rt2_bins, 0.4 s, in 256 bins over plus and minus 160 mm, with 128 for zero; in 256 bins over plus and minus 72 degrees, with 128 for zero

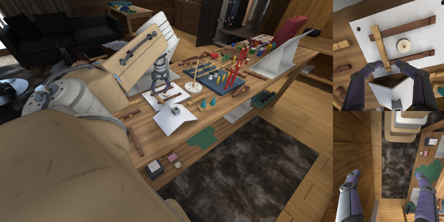R 367 -177 304, 0 0 -100, 0 100 0, 126, tips 0 -74 146, 0 74 147. L 398 593 70, 0 1 -100, 97 -25 -1, 29, tips 0 23 146, 0 -22 146. Base. Head 55 45. Camera 73 69 537, 40 58 -71, 82 -57 0

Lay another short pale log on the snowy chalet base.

0 128 128 128 128 128 128 0 128 128 128 128 128 128 148 88 133 128 128 71 197 128 128 128 128 128 128 128 128 128 128 128
